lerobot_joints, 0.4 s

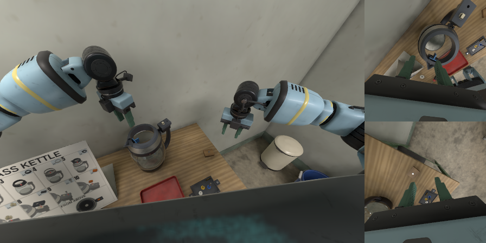R joints 85 53 -82 108 -99 90 -95, 428 -269 191, 0 -1 -100, -51 -86 1, 46. L joints 96 35 -77 100 90 -102 27, 452 160 303, 0 0 -100, -62 -79 0, 48. Torso joints 514. Base. Camera 97 -10 640, 69 -8 -72, -12 -99 0
{"right_j1.pos": 84.8, "right_j2.pos": 53.1, "right_j3.pos": -82.5, "right_j4.pos": 108.1, "right_j5.pos": -98.8, "right_j6.pos": 89.7, "right_j7.pos": -94.9, "right_grip.pos": 42, "left_j1.pos": 95.5, "left_j2.pos": 35.2, "left_j3.pos": -76.9, "left_j4.pos": 100.3, "left_j5.pos": 89.9, "left_j6.pos": -101.5, "left_j7.pos": 26.6, "left_grip.pos": 43, "t1.pos": 514.0, "forward.pos": 0.0, "left.pos": 0.0, "turn_left.pos": 0.0}

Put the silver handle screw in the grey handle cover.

{"right_j1.pos": 77.8, "right_j2.pos": 41.3, "right_j3.pos": -88.5, "right_j4.pos": 99.2, "right_j5.pos": -107.2, "right_j6.pos": 80.9, "right_j7.pos": -99.2, "right_grip.pos": 42, "left_j1.pos": 93.8, "left_j2.pos": 54.1, "left_j3.pos": -73.5, "left_j4.pos": 111.8, "left_j5.pos": 92.9, "left_j6.pos": -103.4, "left_j7.pos": 35.8, "left_grip.pos": 43, "t1.pos": 514.8, "forward.pos": -0.1, "left.pos": 0.2, "turn_left.pos": 0.0}
